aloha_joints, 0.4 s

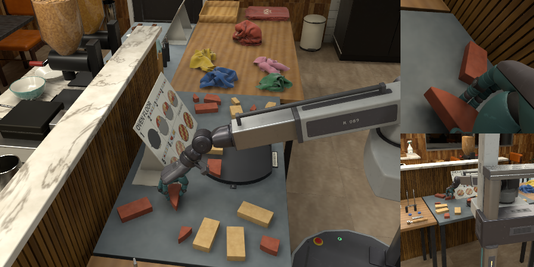R joints -19 76 174 15 -41 -24, 731 289 840, 0 1 -100, 82 58 1, 32, tips 15 23 122, 24 69 123, 7 70 123, -8 30 72, -17 31 63. Torso joints 700. Base. Camera 311 1068 1745, 30 -75 -59, -93 -36 -2
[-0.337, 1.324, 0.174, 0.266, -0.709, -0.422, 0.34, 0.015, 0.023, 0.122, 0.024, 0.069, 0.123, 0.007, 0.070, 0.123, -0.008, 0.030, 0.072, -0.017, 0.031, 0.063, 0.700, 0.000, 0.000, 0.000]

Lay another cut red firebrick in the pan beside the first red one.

[-0.274, 1.358, 0.120, 0.293, -0.753, -0.475, 0.18, 0.017, 0.047, 0.114, 0.023, 0.057, 0.121, 0.006, 0.059, 0.119, -0.008, 0.028, 0.066, -0.016, 0.031, 0.058, 0.700, 0.000, 0.000, 0.000]
